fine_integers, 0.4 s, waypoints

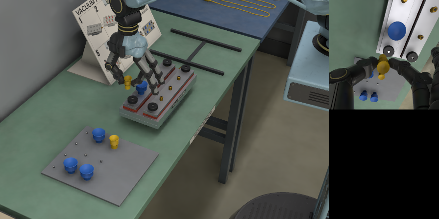R 656 197 164, -2 1 -100, -99 -12 2, 18, tips 0 -24 175, 30 100 174, 0 17 177, -30 95 176. Base. Camera 105 1472 1144, 25 -75 -62, -93 -35 5
65640,19699,16391,23382,-20821,-336,1808,0,-2404,17486,3034,9992,17447,0,1734,17737,-3034,9525,17579,0,0,0

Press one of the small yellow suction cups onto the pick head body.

63120,7938,15733,23219,-20942,-257,328,0,-1809,17293,3034,9947,17470,0,788,17438,-3034,9485,17597,-3,-1,3
